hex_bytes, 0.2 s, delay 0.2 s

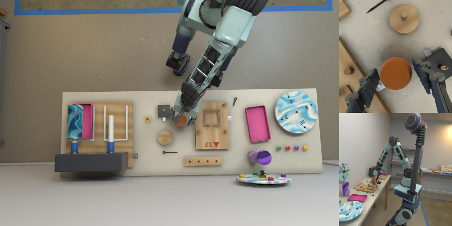R 53 1137 101, -11 96 -27, -94 -1 33, 69. Camera 2048, 0 99 11, 100 0 0

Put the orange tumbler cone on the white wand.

8048027F7800800800B94
